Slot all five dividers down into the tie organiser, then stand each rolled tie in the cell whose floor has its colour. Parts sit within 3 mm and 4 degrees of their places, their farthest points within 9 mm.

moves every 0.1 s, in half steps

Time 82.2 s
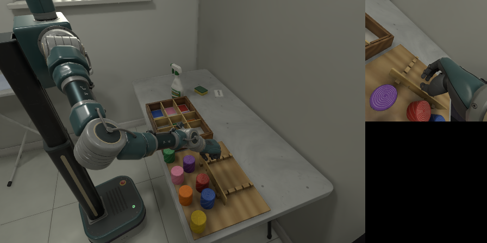C539 R531674397508600505591490541010t515534624i523559625m506559625r490540566l479539560e451587336

R519542448499524498500
R508542473497514499500
R501534490
R497518499
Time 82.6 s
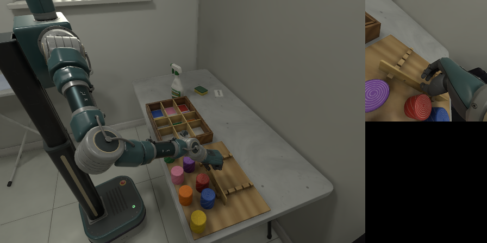C539 R534682391509600503594491533010t515534624i523559625m506559625r490540566l479539560e448595338

hold
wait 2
R497508502
R498518504502500499500
R498528504
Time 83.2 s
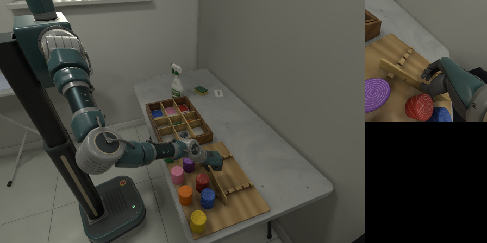C539 R534683391509600503594490533010t515534624i523559625m506559625r490540566l479539560e448597339

R498528504
R498526504499500498500
R497520502
R497512499
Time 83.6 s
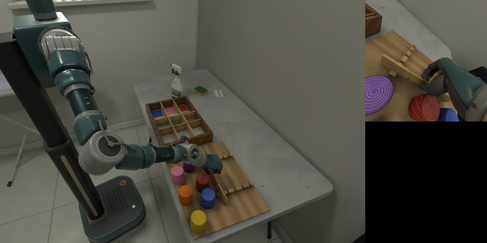C539 R534689392510599504594490533010t515534624i523559625m506559625r490540566l479539560e447602342

hold
hold
hold
R497498502t500504500i500495500m500495500
R497500502
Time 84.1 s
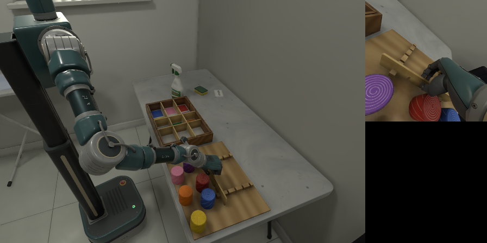C539 R534690392510599504594489533009t515535624i524558625m506559625r490540566l479539560e447602342

Rt500504500i500495500m500495500
Ri500495500m500495500
Rt500502499i500499499m500499499
Rt500508497i499497498m500498498r500500498l500500498
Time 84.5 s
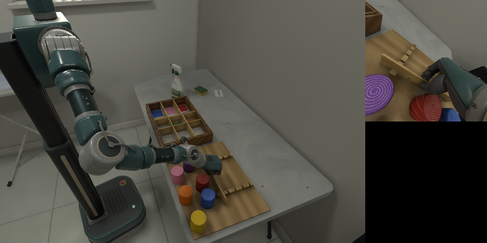C539 R534690392510599504594489533003t515536625i524554626m506554626r490540566l479539560e447602342

Rt501513495i499496497m500496497r500500497l501500497
Ri499495498
R498492501i499494498m499495497r500500497l501501497
R498486501r500500497
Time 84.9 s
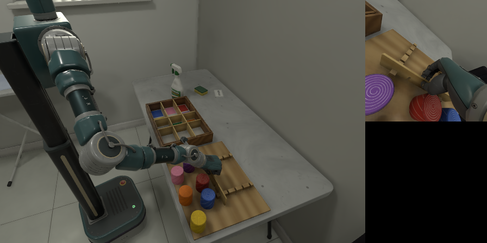C539 R534690392510599504594490533001t515538623i524554625m506555625r490540563l479539557e447602342

R498474501t501510497i498494498l500500498
R496464500r500500497l500500498
R496448500
R496436500m500495498r500500497l500501498
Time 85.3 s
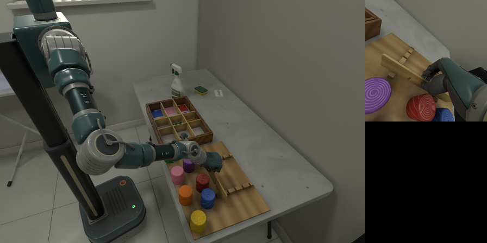C539 R534683392510599503594489533001t515538624i523554625m505554624r491540560l479540554e447598339

R498430501
R498434501
R498448501r499501498l500501498
R497468502
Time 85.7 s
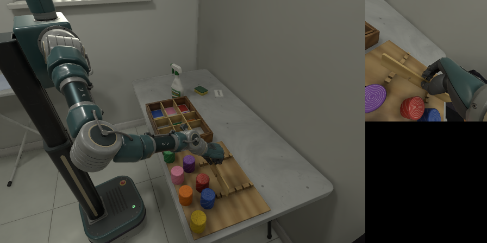C539 R534671392510599503594489533001t515538624i523554625m506554625r490541557l479541552e449587335

R497484502
Rr500502499
hold
hold
R493492508500496500500
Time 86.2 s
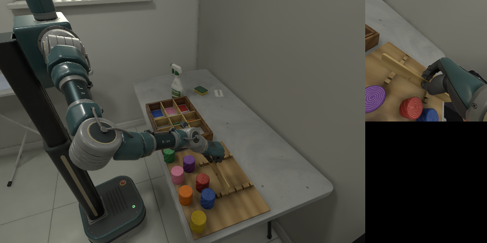C539 R534669392510599503594490533001t515538624i523554625m506554625r490543556l478541551e449586335

R489486518500494500500
R482480538500486500500
R473482557500478500500
R463484581500470500500
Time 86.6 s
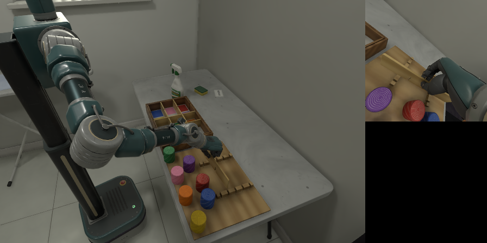C539 R531666399509599504590490541001t515538624i523554625m506554625r490543556l478541551e451584335

R456488596500466500500
R452490606500462500500
R451492608500460500500
R451492608501460502500
